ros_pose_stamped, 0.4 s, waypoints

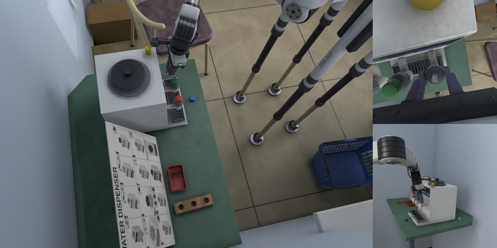R 703 -13 169, 20 -3 -98, -10 -99 1, 39. Base. Camera 868 558 1121, -15 -32 -94, -95 30 5
pose: {position: {x: 0.7026, y: -0.0133, z: 0.1691}, orientation: {x: 0.993, y: -0.051, z: 0.102, w: 0.009}}
gripper: {position: 0.0386}
base: {forward: 0.0000, left: 0.0000, turn_left: 0.000}

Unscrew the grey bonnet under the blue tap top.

pose: {position: {x: 0.7025, y: -0.0137, z: 0.1691}, orientation: {x: 0.994, y: 0.028, z: 0.101, w: 0.015}}
gripper: {position: 0.0240}
base: {forward: -0.0001, left: -0.0001, turn_left: 0.000}
